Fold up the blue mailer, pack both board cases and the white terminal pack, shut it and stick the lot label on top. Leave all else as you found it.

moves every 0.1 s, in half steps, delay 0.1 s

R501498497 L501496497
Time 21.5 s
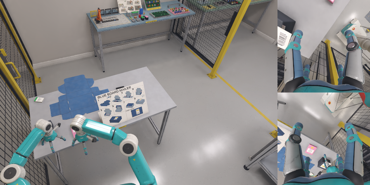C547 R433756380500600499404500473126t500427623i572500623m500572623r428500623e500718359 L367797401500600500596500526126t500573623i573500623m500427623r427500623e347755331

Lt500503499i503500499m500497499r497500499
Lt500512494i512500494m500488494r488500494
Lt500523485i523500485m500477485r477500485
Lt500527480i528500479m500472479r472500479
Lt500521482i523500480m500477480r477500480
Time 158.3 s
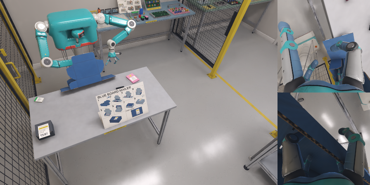C547 R375830590523587456587502549100t500444623i556500623m500557623r443500623e305762576 L446803637503597476576482437047t500530611i594500610m500470611r406500611e493725698

Rt500506501
Rr513500502
Rr513500501 L503500496
Rm500505500 L504502495
hold
L503500496
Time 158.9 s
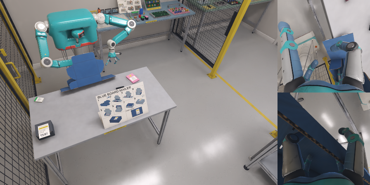C547 R375830590523587456587502549099t500444623i556500624m500557624r444500623e304762576 L446803637503597476576482437047t500530611i594500610m500470611r406500611e493725698

hold
Rm500504500
L492516509502496503500
Ri500500499 L475548533502490508500
Rt500506500 L463572548504486511500
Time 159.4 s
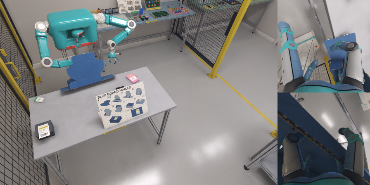C547 R375830590523587456587502549099t500444623i556500624m500557623r444500623e305762576 L445806638501597476577484439047t500530611i594500610m500470611r406500611e493726698

L459578553505484513500
Rm500504500 L461578554505484513500e480550525
L469578554503484514500e479542532
L480570546500482512500
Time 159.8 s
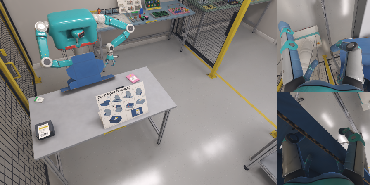C547 R375830590523587456587502549099t500444623i556500623m500557623r444500623e304763576 L436823650495598480585494448047t500530611i594500610m500470611r406500611e488738704

Rt500505501 L491558533494482510500
Rm500504500 L496546521489482509500e472530560
Ri499500501 L500542516486482508500e448544591
L504544516485482506500e422554615
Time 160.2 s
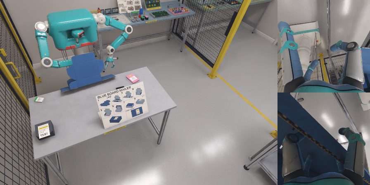C547 R375830590523587456587502549099t500445623i556500623m500557623r444500623e305763576 L434835657491596473592498460047t500530611i594500610m500470611r406500611e483745714

L511544515485482506500e409552611
Rt500504500r512500500 L515550506487482505500e413548581
L522564485489486504500e425554538
Rm500503500 L523566464493490504500e443556497
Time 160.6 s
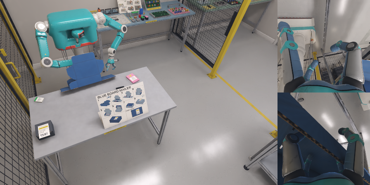C547 R375830590523587456587502549099t500445623i556500623m500557623r445500623e305763576 L436845659490592462596499472047t500530611i594500610m500470611r406500611e466756735

Rr510500501 L521544444
Rr509500501 L516510438
Rt500503501r508500501 L509476451
L498446471502500499500
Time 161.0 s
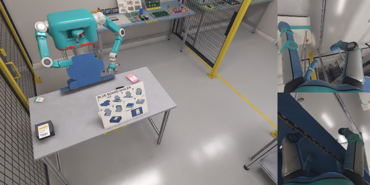C547 R375830590523587456587502549099t500444623i556500623m500557623r446500623e305763576 L440852648490591460597499475047t500530611i594500610m500470611r406500611e460765730

L486420496503500498500e515478514
Rr507500502 L477404504505500497500r497500498e515474519
Ri501500500 L473396492506498494500e512488505
Rr504500502 L472398475508498489500r494500495e504508482
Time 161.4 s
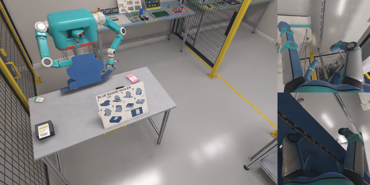C547 R375830590522587456587502549100t500444623i556500623m500557623r448500623e305762576 L437838648492592463597499475047t500530611i594500610m500470611r410500614e463762731

Rm500501501r502500501 L474402457506496485500e500528454
Ri500500499m500500501r499500500 L470406446504496482500r493500494e503536425
Rt500503501 L463416438505496481500r495500495e517536383
Rm500499502r497500500 L458428434505496481500e531516347
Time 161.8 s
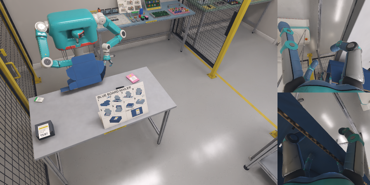C547 R376830590522587456587502549101t500444623i556500623m500559622r450500624e305763576 L430816640504594467597488477047t500530611i594500610m500470611r406500611e463766723

Rr496500500 L451446433498496485500r496500496e543488327
Rt500502500m500498502r495500500 L448462435495496487500r494500494e532476333
Rr494500500 L446480445499496489500r493500493e500484353
Rm500497501r493500500 L447494454507496492500r493500493e475494374
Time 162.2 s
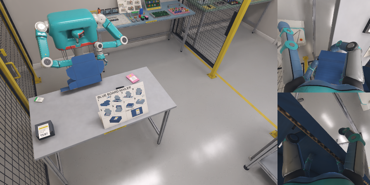C547 R376830590523587456587502549101t500444623i556500623m500558623r449500624e305763576 L419805626516593466595476480047t500530611i595500610m500470611r406500610e470766689

R497520490503500505500r492500500 L454510455519494494500r493500493e464492383
Ri500500501m500496501r491500500 L462518453528492493500r493500492e461484389
Rr492500499 L476522458527486494500r493500492e465482414
L491522468521482497500r494500492e477484442
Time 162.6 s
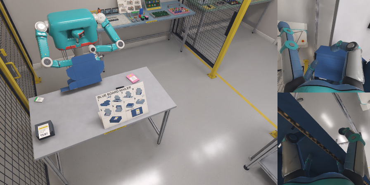C547 R376830590523587457587502549101t500444623i557500623m500558623r446500624e305762576 L410808618523595480595474483047t500530611i595500610m500470611r402500607e463764663

Rm500496501r494500499 L504520479520478498500e486484459
Rm500495501 L514516483516476500500r495500494e495484471
L512516484505482502500r497500495e501494490
Rt500503501m500494501 L508522482493490504500r498500497
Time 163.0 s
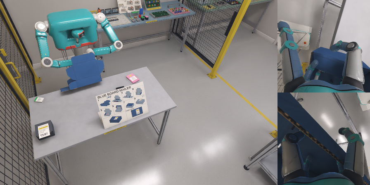C547 R376830590522587457587502549101t500444623i557500623m500558623r441500623e305762576 L410811614526596494596474494047t500530611i595500610m500470611r399500603e460760653

R497518490r499500500 L506528478478494506500r499500498
Rr501500500 L507534475469496506500r500500498
Rm500493501 L506538474464500504500r500500498
Rr502500500 L506536474467500503500r499500498
